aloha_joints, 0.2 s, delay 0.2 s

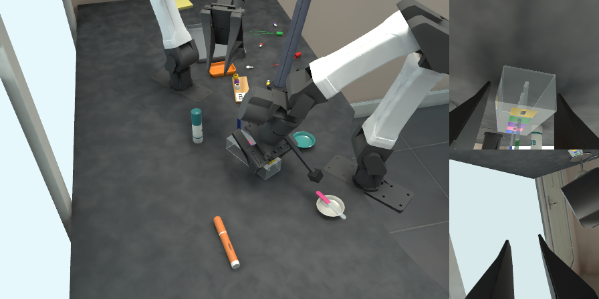R joints 85 -26 119 30 144 28, 211 -22 252, 85 41 -32, -44 90 -1, 33. L joints 51 -16 143 33 68 -46, 180 96 18, -10 -49 -87, 98 -19 -1, 75. Camera 800 495 768, -55 -47 -69, -64 77 -1
[0.886, -0.272, 2.497, 0.569, 1.179, -0.800, 1.00, 1.481, -0.451, 2.077, 0.529, 2.516, 0.485, 0.44]

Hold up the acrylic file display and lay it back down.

[0.834, -0.336, 2.424, 0.749, 1.163, -0.865, 0.99, 1.481, -0.451, 2.077, 0.529, 2.516, 0.485, 0.44]
